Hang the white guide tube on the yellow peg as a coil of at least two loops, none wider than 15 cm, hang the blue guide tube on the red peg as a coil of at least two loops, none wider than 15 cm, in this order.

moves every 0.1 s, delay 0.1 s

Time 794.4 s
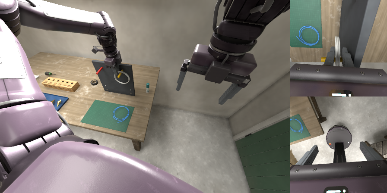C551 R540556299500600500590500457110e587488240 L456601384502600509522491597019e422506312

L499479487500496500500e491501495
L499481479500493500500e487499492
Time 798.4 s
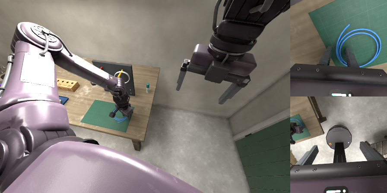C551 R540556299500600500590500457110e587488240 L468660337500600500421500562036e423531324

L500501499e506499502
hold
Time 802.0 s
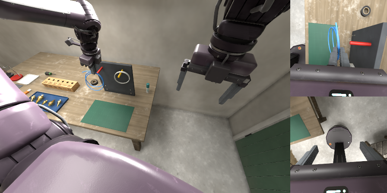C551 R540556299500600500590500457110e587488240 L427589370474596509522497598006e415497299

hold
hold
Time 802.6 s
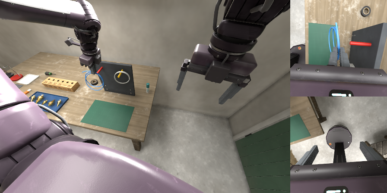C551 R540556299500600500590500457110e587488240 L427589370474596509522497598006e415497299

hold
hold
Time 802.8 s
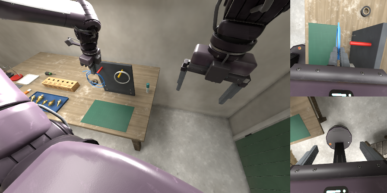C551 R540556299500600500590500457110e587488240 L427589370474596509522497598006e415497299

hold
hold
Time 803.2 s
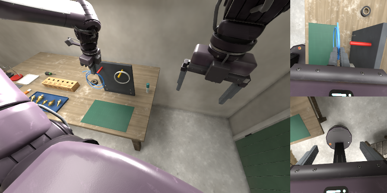C551 R540556299500600500590500457110e587488240 L427589370474596509522497598006e415497299

hold
hold
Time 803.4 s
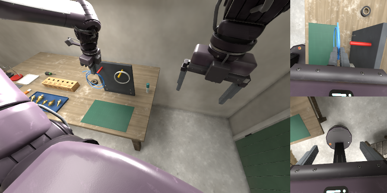C551 R540556299500600500590500457110e587488240 L427589370474596509522497598006e415497299

hold
hold
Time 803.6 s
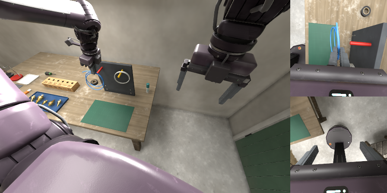C551 R540556299500600500590500457110e587488240 L427589370474596509522497598006e415497299

hold
hold
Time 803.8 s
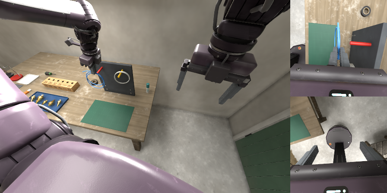C551 R540556299500600500590500457110e587488240 L427589370474596509522497598006e415497299

hold
hold
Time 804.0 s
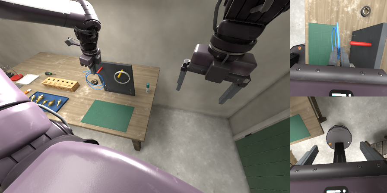C551 R540556299500600500590500457110e587488240 L427589370474596509522497598006e415497299

hold
hold
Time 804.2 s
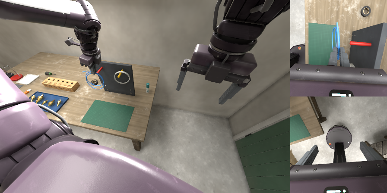C551 R540556299500600500590500457110e587488240 L427589370474596509522497598006e415497299

hold
hold
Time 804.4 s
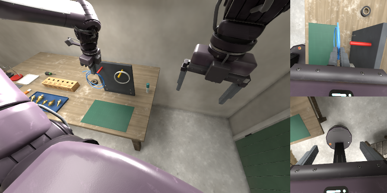C551 R540556299500600500590500457110e587488240 L427589370474596509522497598006e415497299

hold
hold
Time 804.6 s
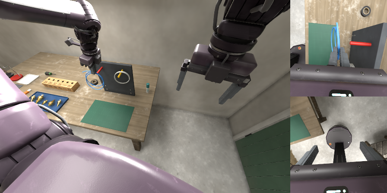C551 R540556299500600500590500457110e587488240 L427589370474596509522497598006e415497299

L502499502
L503500507
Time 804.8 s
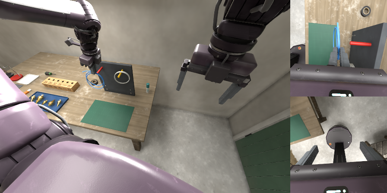C551 R540556299500600500590500457110e587488240 L427589370474596509522497598006e415497299

L505501515501501501500
L507501522e516508520
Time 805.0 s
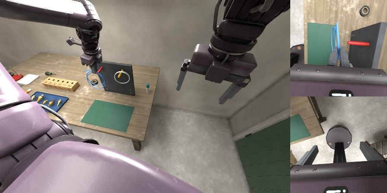C551 R540556299500600500590500457110e587488240 L428590373474596509522497598006e417497301

L509502527e517513525
L509505528
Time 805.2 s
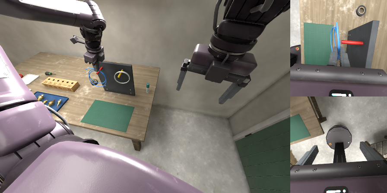C551 R540555300500600500590500457110e587488240 L430590378474596509523497597006e420498304

L507508523
L505509516e512513517
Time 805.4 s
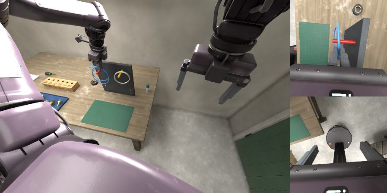C551 R540556299500600500590500457110e587488240 L431592385473596509522497597006e424501309

L502510508e504514513
L500510502e500512509
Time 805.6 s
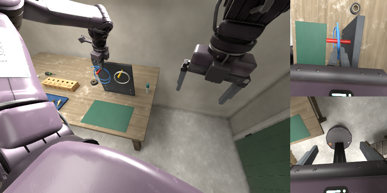C551 R540556299500600500590500457110e587488239 L432595388473596509523497597006e426504312

L499508499
L500505498
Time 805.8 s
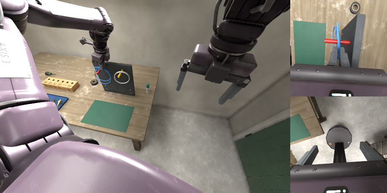C551 R540556299500600500590500457110e587488240 L432597389474596510522496597006e426506314

L501502498
hold
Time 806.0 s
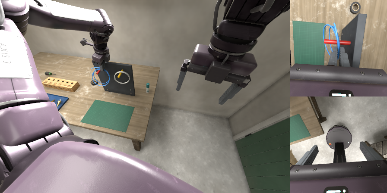C551 R540556299500600500590500457110e587488240 L432598389473596510523496597006e425507314

hold
hold
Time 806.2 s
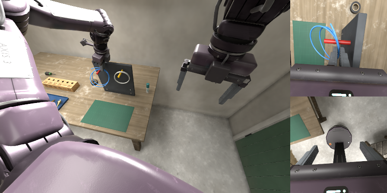C551 R540556299500600500590500457110e587488240 L432598389473596510523496597006e425507314

hold
hold
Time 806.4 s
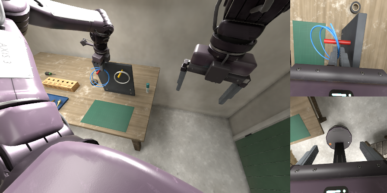C551 R540556299500600500590500457110e587488240 L432598389473596510523496597006e425507314

L500499499500500500514
hold
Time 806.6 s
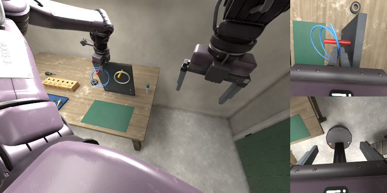C551 R540556299500600500590500457110e587488240 L432598389474596510523496597006e425507314

hold
hold
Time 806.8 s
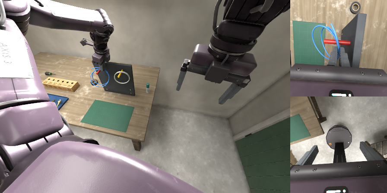C551 R540556299500600500590500457110e587488240 L432598389473596510523496597006e426507315

hold
hold
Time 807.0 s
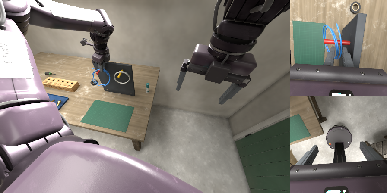C551 R540556299500600500590500457110e587488240 L432598389473596510523496597020e426507314

hold
L501497498
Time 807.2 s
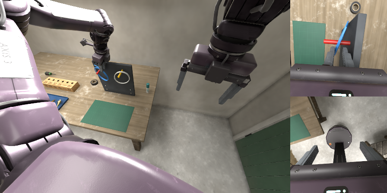C551 R540556299500600500590500457110e587488240 L432598389473596510523496597020e426507314

L501494497
L500488495501500499500
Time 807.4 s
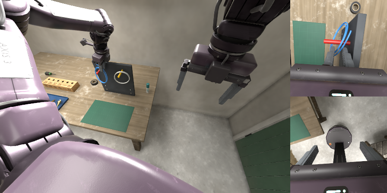C551 R540556299500600500590500457110e587488240 L432598389474596510523496597020e426507314

L498482493501500498500
L495476487503500495500
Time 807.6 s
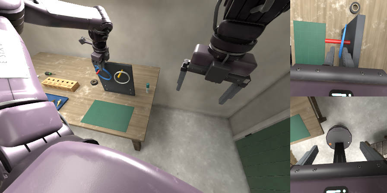C551 R540556299500600500590500457110e587488239 L432595388475596510523495597020e424505313

L492473480505501491540
L487476475506501489540
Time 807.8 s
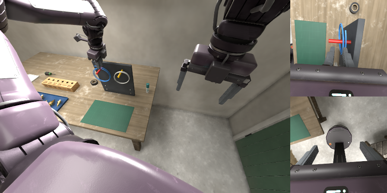C551 R540556299500600500590500457110e587488239 L430589385479597513523492597020e420504309

L485481472506501489540
L485485472505502489540
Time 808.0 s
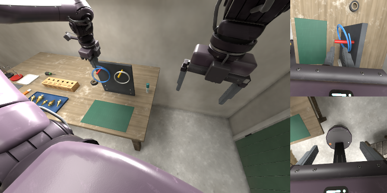C551 R540556299500600500590500457110e587488240 L427584379488598518522485596021e409504301

L487489474505502489540e464516463
L488492476505501491528e474509463
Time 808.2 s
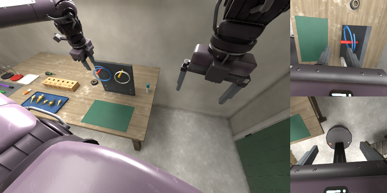C551 R540556299500600500590500457110e588488240 L424582374497597522523479595049e398508293

L491493482503501494500e485504472
L495495487502501496500e492502483
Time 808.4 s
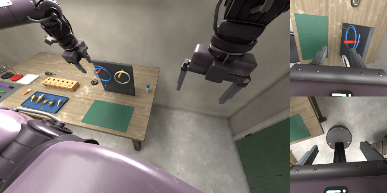C551 R541556300500600500590500457110e588488240 L422580369503597526522474594060e392511284

L497498493501500498500e497500492
hold
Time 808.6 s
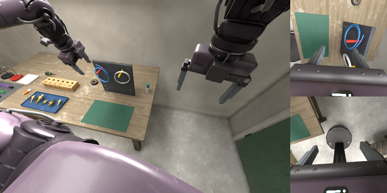C551 R541555300500600500590500457110e587488240 L420580367506596527522472594070e390511279

hold
hold
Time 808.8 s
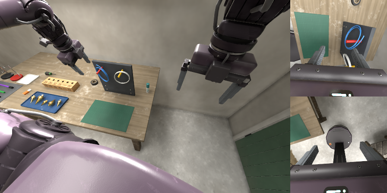C551 R541556300500600500590500457110e587488240 L420580367506596527521472594070e390511278

hold
hold
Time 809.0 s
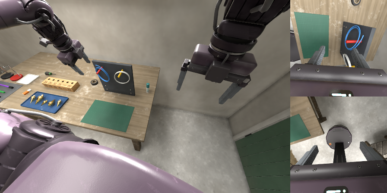C551 R541556300500600500590500457110e587488240 L420580367506596527521472594070e390511278

hold
hold
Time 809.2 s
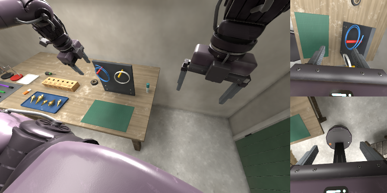C551 R541556300500600500590500457110e587488240 L420580367506596527521472594070e390511278

L501499498
hold
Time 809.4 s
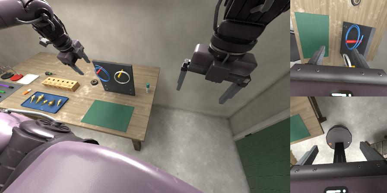C551 R541556300500600500590500457110e587488240 L420580367506596527521472594070e390511278

hold
hold
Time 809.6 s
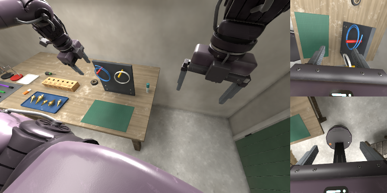C551 R541556300500600500590500457110e587488240 L420580367506596527521472594070e390511278

hold
hold
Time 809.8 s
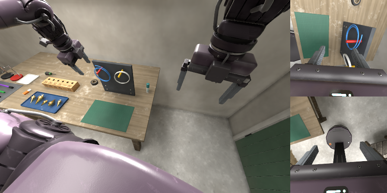C551 R541556300500600500590500457110e587488240 L420580367506596527521472594070e390511278

hold
hold
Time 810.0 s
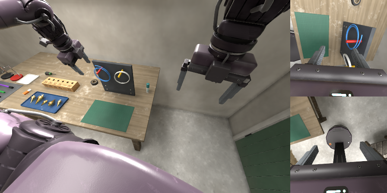C551 R541556300500600500590500457110e587488240 L420580367506596527521472594070e390511278

hold
hold
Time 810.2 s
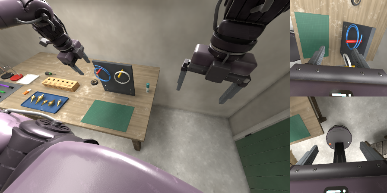C551 R541556300500600500590500457110e587488240 L420580367506596527521472594070e390511278

hold
hold
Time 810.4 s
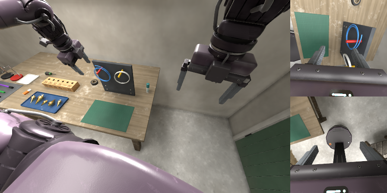C551 R541556300500600500590500457110e587488240 L420580367506596527521472594070e390511278

hold
hold
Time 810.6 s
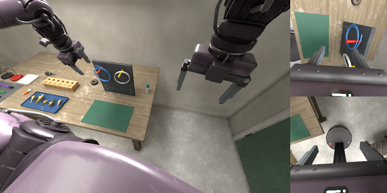C551 R541556300500600500590500457110e587488240 L420580367506596527521472594070e390511278

done
